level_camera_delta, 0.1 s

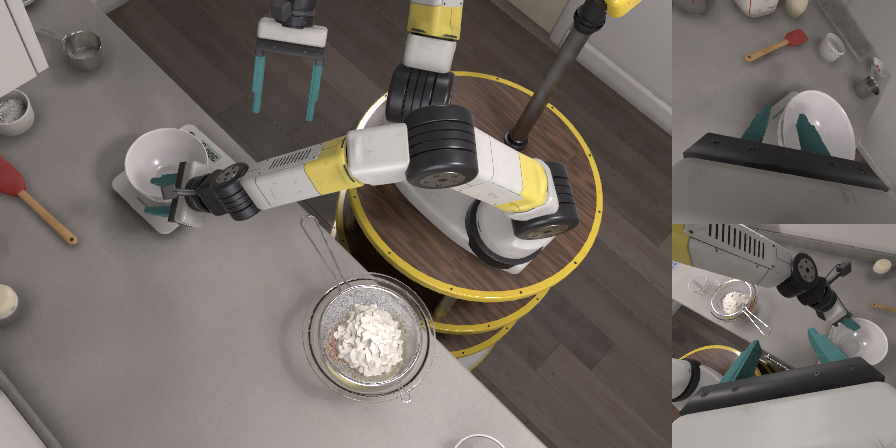R 14 1005 710, -7 76 -64, -99 0 11, 80. L -219 1221 642, -64 70 31, 13 -29 95, 46. Camera 1308, 9 89 44, 99 -10 0

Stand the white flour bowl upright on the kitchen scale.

R500500500 L500500499
